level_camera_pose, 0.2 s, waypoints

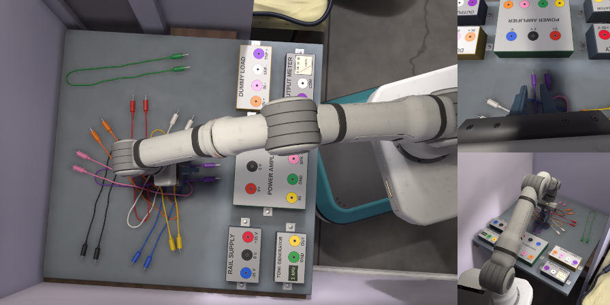R -95 1344 103, 54 84 1, 3 -1 -100, 22. Base. Camera 1427, -1 100 10, 100 1 0
R476836276554584501503499400022 B500500500

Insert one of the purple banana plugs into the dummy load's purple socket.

R474841276555583501502499400022
